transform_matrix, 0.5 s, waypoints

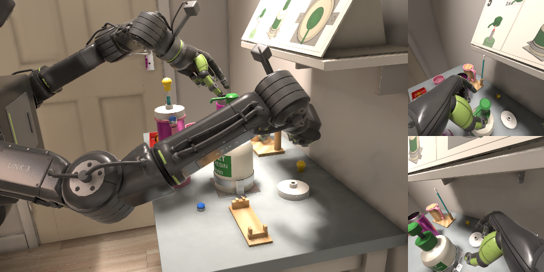R 660 -223 198, -14 73 -67, 98 19 0, 41, tips 15 9 124, 15 86 125, 6 44 74, -10 40 66, -21 39 59. L 580 -53 265, 54 -27 -79, -46 -89 -1, 40, tips 15 -9 124, 15 -85 126, 7 -43 74, -10 -40 64, -21 -39 57. Base. Camera 382 -857 446, 17 92 -34, 98 -20 -5
right matrix: -0.129 0.982 -0.137 0.660 0.661 0.188 0.726 -0.223 0.739 0.003 -0.674 0.198; gripper: 0.041; thumb: 0.015 0.009 0.124; index: 0.015 0.086 0.125; middle: 0.006 0.044 0.074; ring: -0.010 0.040 0.066; little: -0.021 0.039 0.059
left matrix: 0.704 -0.457 0.544 0.580 -0.368 -0.889 -0.271 -0.053 0.608 -0.009 -0.794 0.265; gripper: 0.040; thumb: 0.015 -0.009 0.124; index: 0.015 -0.085 0.126; middle: 0.007 -0.043 0.074; ring: -0.010 -0.040 0.064; little: -0.021 -0.039 0.057
base: 0.000 0.000 0.000

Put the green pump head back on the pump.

right matrix: -0.128 0.982 -0.136 0.660 0.662 0.187 0.726 -0.223 0.738 0.003 -0.674 0.197; gripper: 0.042; index: 0.016 0.086 0.125
left matrix: 0.697 -0.470 0.541 0.535 -0.376 -0.882 -0.282 -0.029 0.611 -0.007 -0.792 0.351; ring: -0.010 -0.040 0.065; little: -0.021 -0.039 0.059
